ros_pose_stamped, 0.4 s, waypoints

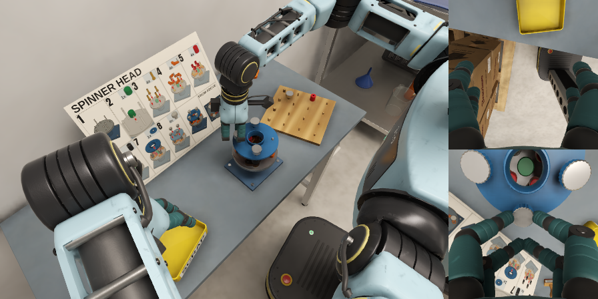R 446 48 164, 6 5 -100, -62 78 0, 18, tips 19 -17 131, 19 17 130, -19 6 127, -19 -5 127. L 351 389 316, 0 0 -100, 0 -100 0, 112, tips 19 66 131, 19 -66 131, -19 -66 131, -19 66 131. Base. Camera 184 406 739, 36 -44 -82, -82 -57 -5
right_pose: {position: {x: 0.4462, y: 0.0480, z: 0.1641}, orientation: {x: -0.331, y: 0.943, z: 0.012, w: 0.038}}
right_gripper: {position: 0.0182}
right_thumb: {thumb_x: 0.0190, thumb_y: -0.0171, thumb_z: 0.1305}
right_index: {index_x: 0.0186, index_y: 0.0174, index_z: 0.1304}
right_middle: {middle_x: -0.0186, middle_y: 0.0059, middle_z: 0.1266}
right_ring: {ring_x: -0.0186, ring_y: -0.0051, ring_z: 0.1266}
left_pose: {position: {x: 0.3512, y: 0.3895, z: 0.3159}, orientation: {x: 1.000, y: 0.000, z: -0.001, w: 0.001}}
left_gripper: {position: 0.1117}
left_thumb: {thumb_x: 0.0186, thumb_y: 0.0661, thumb_z: 0.1311}
left_index: {index_x: 0.0186, index_y: -0.0661, index_z: 0.1310}
left_middle: {middle_x: -0.0186, middle_y: -0.0661, middle_z: 0.1310}
left_ring: {ring_x: -0.0186, ring_y: 0.0661, ring_z: 0.1310}
base: {forward: 0.0000, left: 0.0000, turn_left: 0.000}

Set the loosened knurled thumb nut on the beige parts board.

right_pose: {position: {x: 0.4266, y: 0.0538, z: 0.1646}, orientation: {x: -0.798, y: 0.601, z: 0.035, w: 0.024}}
right_gripper: {position: 0.0034}
right_thumb: {thumb_x: 0.0188, thumb_y: -0.0011, thumb_z: 0.1233}
right_index: {index_x: 0.0186, index_y: -0.0059, index_z: 0.1190}
right_middle: {middle_x: -0.0186, middle_y: -0.0063, middle_z: 0.1205}
right_ring: {ring_x: -0.0186, ring_y: 0.0075, ring_z: 0.1198}
left_pose: {position: {x: 0.3509, y: 0.3894, z: 0.3158}, orientation: {x: 1.000, y: 0.000, z: -0.001, w: 0.000}}
base: {forward: -0.0001, left: 0.0000, turn_left: 0.000}
